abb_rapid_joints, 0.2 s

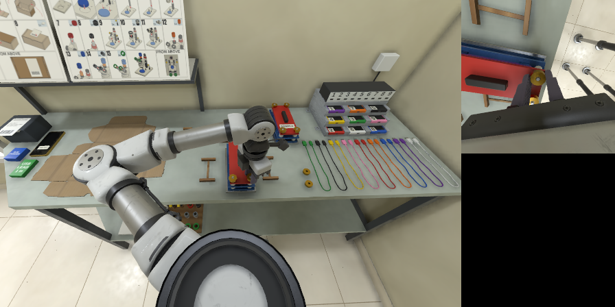R joints -56 87 81 137 85 98 162, 558 -66 89, -1 0 -100, -89 -45 1, 27. Torso joints 589. Base. Head 0 50. Camera 247 0 576, 64 0 -77, 0 -100 0
MoveAbsJ [-56.4,86.9,80.7,137.1,84.8,98.4,162.3], vmax, fine, tool0;
g_MoveTo 26.9;
Set_torso [589.1];
Set_base [0.0,0.0,0.0];
Set_head [0.1,50.0];

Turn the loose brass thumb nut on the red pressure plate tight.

MoveAbsJ [-56.3,86.2,80.6,137.2,85.2,99.0,165.4], vmax, fine, tool0;
g_MoveTo 41.9;
Set_head [0.3,50.0];
